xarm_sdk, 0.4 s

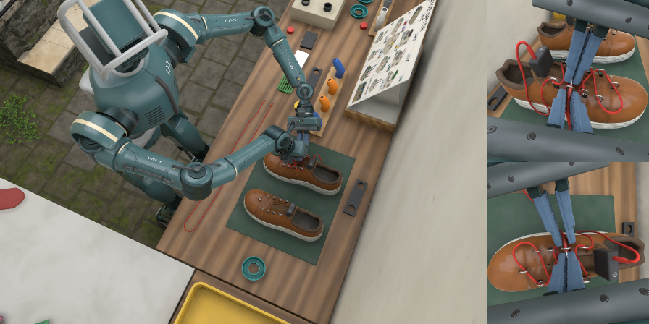R 559 102 103, 34 26 -90, 91 13 39, 2. L 561 140 89, 32 -81 -49, -92 -14 -38, 9. Base. Camera 676 -530 1392, -20 38 -90, 90 43 -2
right.set_servo_cartesian([559.3, 102.3, 102.8, 156.8, -11.3, 102.9])
right.set_gripper_position(16)
left.set_servo_cartesian([561.1, 140.3, 89.4, -142.7, -51.7, -112.4])
left.set_gripper_position(72)
base.move(0.0, 0.0, 0.0)

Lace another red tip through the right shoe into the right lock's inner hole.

right.set_servo_cartesian([557.5, 79.7, 116.3, 156.8, -7.5, 101.3])
right.set_gripper_position(22)
left.set_servo_cartesian([560.7, 140.7, 89.4, -142.7, -51.7, -112.3])
left.set_gripper_position(74)
base.move(-0.2, 0.1, 0.0)
